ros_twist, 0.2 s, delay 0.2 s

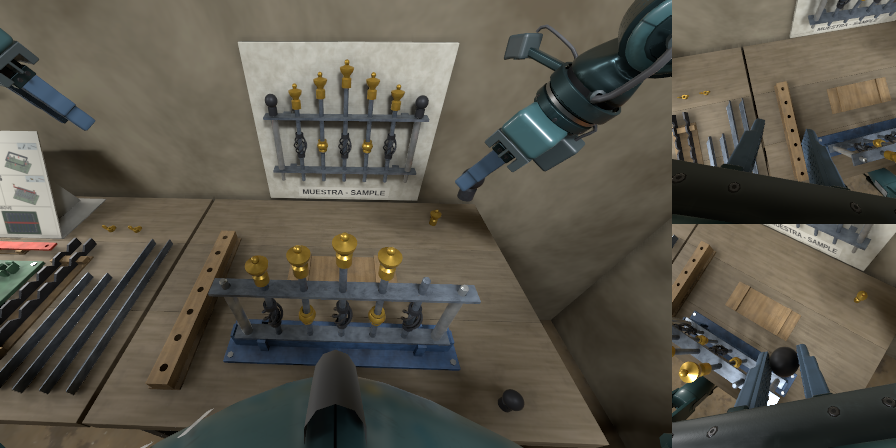R 436 -201 355, 35 30 -89, 65 -76 1, 30. L 487 375 424, 39 -18 -90, -45 -89 -1, 44. Base. Head 0 43. Camera 112 0 565, 73 0 -69, 0 -100 0

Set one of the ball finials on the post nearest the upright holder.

right_twist: {linear: {x: -0.077, y: 0.219, z: 0.015}, angular: {x: -0.02, y: 0.00, z: -0.26}}
right_gripper: {position: 0.000}
left_twist: {linear: {x: 0.000, y: 0.000, z: 0.000}, angular: {x: 0.00, y: 0.00, z: 0.00}}
left_gripper: {position: 0.044}
cmd_vel: {linear: {x: 0.000, y: 0.000}, angular: {z: 0.00}}
head: {pan: 0.00, tilt: 0.00}
